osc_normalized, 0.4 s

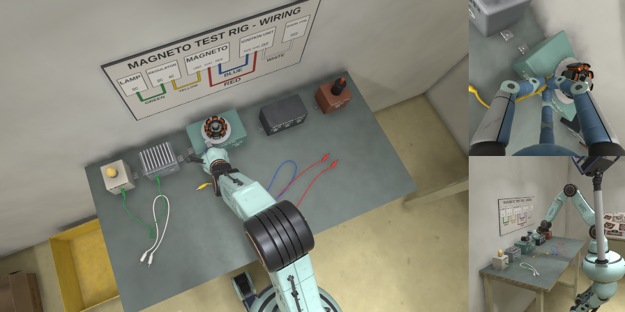R 565 46 939, 70 0 -71, 35 -87 35, 7, tips 0 -12 146, 7 4 144, -12 8 147. Base. Camera 179 115 2003, 29 -13 -95, -38 -93 1

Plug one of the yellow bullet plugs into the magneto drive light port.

[-0.018, -0.001, -0.034, 0.000, 0.000, 0.000, 0.80, 0.000, -0.040, 0.008, 0.018, 0.012, 0.000, -0.033, 0.032, 0.011, 0.000, 0.000, 0.000]
